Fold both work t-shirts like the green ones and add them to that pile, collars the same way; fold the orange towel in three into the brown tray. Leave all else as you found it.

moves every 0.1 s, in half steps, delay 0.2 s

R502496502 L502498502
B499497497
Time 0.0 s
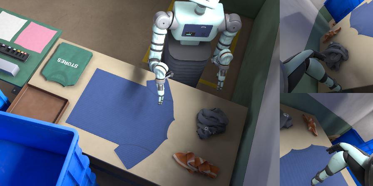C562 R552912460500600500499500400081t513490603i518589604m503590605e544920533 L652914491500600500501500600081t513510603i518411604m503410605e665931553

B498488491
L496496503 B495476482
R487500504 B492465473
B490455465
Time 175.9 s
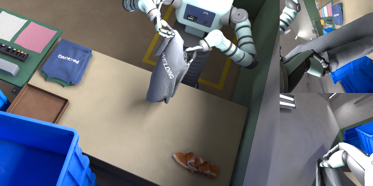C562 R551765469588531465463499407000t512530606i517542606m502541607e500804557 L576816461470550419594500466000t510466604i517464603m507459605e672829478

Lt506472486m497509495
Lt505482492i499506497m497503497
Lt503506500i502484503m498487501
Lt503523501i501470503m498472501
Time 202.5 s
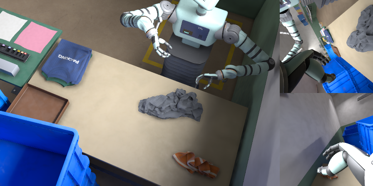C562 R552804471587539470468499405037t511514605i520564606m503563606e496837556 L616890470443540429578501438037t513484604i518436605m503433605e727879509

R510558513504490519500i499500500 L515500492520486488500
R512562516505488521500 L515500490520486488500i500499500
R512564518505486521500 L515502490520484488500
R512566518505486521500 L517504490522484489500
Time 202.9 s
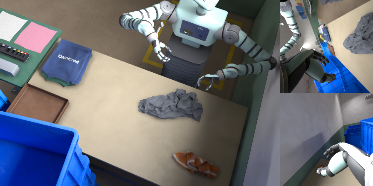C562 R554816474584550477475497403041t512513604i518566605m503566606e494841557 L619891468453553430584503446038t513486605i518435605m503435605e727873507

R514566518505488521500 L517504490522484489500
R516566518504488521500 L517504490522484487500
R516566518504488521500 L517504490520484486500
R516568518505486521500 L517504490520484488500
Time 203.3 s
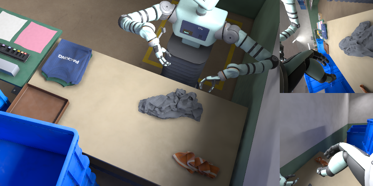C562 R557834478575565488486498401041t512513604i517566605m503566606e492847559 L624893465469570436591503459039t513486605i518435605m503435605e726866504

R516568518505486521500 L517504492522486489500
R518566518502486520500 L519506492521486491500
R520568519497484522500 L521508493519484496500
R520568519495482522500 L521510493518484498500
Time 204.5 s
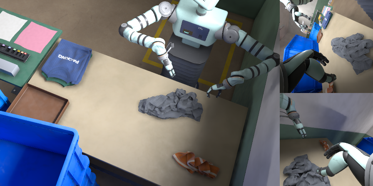C562 R569880489538593504523495403041t512513604i517566605m503566606e494864556 L637903459494594468600504493039t513486605i518435605m503435605e727860504

R532568520496482520500 L521524493518484498500
R532566520496482520500 L521522493518484498500
R530560520494484519500 L519522492516486500500
R528552518494486517500e522536485 L517520494514488500500
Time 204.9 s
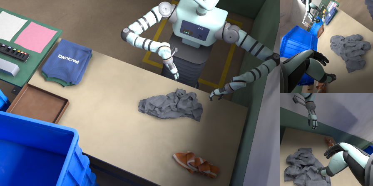C562 R576896493522598504538495407041t512513604i517566605m503566606e497871553 L642909457498598481600503506039t513486605i518435605m503435605e727861504

R526546515496488514500 L515518496512490499500
R522542515497490512500 L513516496510490499500
R519536512497490512500 L511514495510492499500
R515530512499492510500 L508510497508494499500
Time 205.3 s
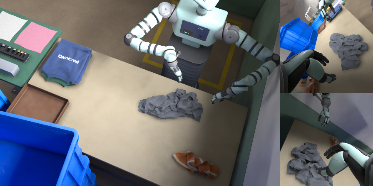C562 R582909496509600502548498412041t512513604i517566605m503566606e502878549 L646914455499600493599502516039t513486605i518435605m503435605e727863504

R513522510499494508500 L506508499506494499500
R509514507498496504500 L506504501504496499500
L502500502
R500498504
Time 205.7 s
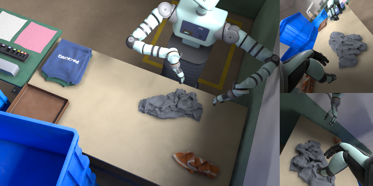C562 R586917498500600500554500416041t512513604i517566605m503566606e506882547 L649918454500600500598500522039t513486605i518435605m503435605e726864504

R498496504500500500500
hold
R500498502
hold
L498496502
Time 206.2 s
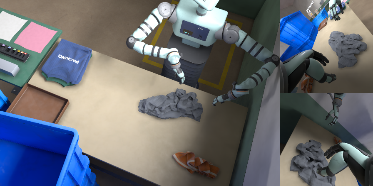C562 R586917498500600500554500416041t512513604i517566605m503566606e506882547 L649918454500600501597500522039t513486605i518435605m503435605e726864504

hold
L498496504
hold
hold
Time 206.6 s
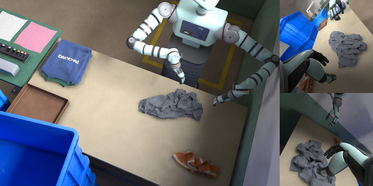C562 R586918498500600500554500416041t512513604i517566605m503566606e506882547 L649918454500600501598500522039t513486605i518435605m503435605e726864504

Rt500498500i500502500m500502499 Lt500497500i500502500m500502500
R504498502t500494500i500506500m500506499 L498500504t500495500i500505500m500504500
R508500503500498500500 L495502507500502500500i500505500m500504500
R510500503500496500500m500504500 L493502509500504500500i500502499m500501500
R510500503 L493502507500504500500t500490498i500506499m500503500
R510500503500498500500 L495502507t500499499i500501500m500500501
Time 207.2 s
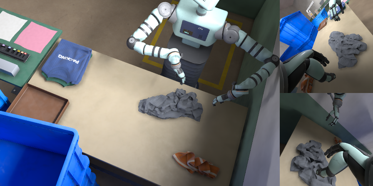C562 R587918498500600500555500416049t512509604i517570606m503570605e506883547 L648918454500600501598500522032t513483605i518439605m503438605e726865504

R510500503500496500500 L495502507500504500500t500493499i500505500m500502500
R510500503 L495502507t500504501i500498501
R510502501498498500500 L493500507498504500500
R510502501498496500500 L493502507
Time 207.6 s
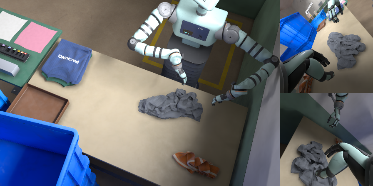C562 R590918498500600501557500418052t512507604i517572605m503572605e508883545 L647920455500600501598500519025t513478604i518442605m503439605e726866503

R510500503 L495502507500504500500i500499500
R510500503500498500500 L495502507
R510500503500498500500 L493502507500502500500
R510500503500496500500 L493502507500504500500
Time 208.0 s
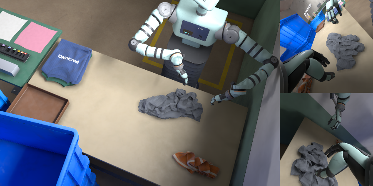C562 R592919498500600500559500419052t512507604i517572605m503572605e510884544 L646921457500600500599500516028t513481605i518440606m503440605e725867503

R510502501 L495502507500504500500
R510502501500498500500 L495502507500504500500
R510502503500496500500 L495504509
R508502503 L495504509500504500500
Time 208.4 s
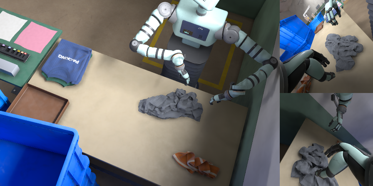C562 R594920498500600500560500420052t512507604i517572605m503572605e511885543 L645922457500600501599500514028t513481605i518440605m503440605e725868503

R508502503500498500500 L495502507
R510500503500498500500 L493502507498504500500
R510500503500496500500 L493502507
R510502503 L495502507500504500500
